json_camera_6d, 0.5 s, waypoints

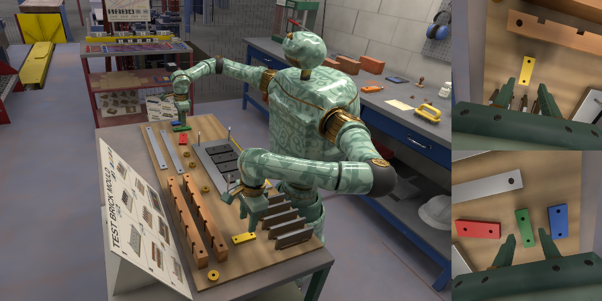R -214 -139 1389, -5 83 55, -40 -52 75, 44. L 64 206 829, -5 84 54, -39 -52 76, 44. Base. Camera 1564, 5 -84 -54
{"right": {"position": [-0.214, -0.139, 1.389], "rotation": [-0.916, 0.182, -0.357, -0.397, -0.523, 0.754], "gripper": 0.044}, "left": {"position": [0.064, 0.206, 0.829], "rotation": [-0.918, 0.176, -0.356, -0.394, -0.517, 0.760], "gripper": 0.044}, "base": [0.000, 0.000, 0.000]}

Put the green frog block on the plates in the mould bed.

{"right": {"position": [-0.214, -0.140, 1.392], "rotation": [-0.916, 0.181, -0.357, -0.397, -0.520, 0.756], "gripper": 0.044}, "left": {"position": [0.064, 0.204, 0.830], "rotation": [-0.918, 0.175, -0.356, -0.394, -0.514, 0.762], "gripper": 0.044}, "base": [0.003, 0.006, 0.000]}
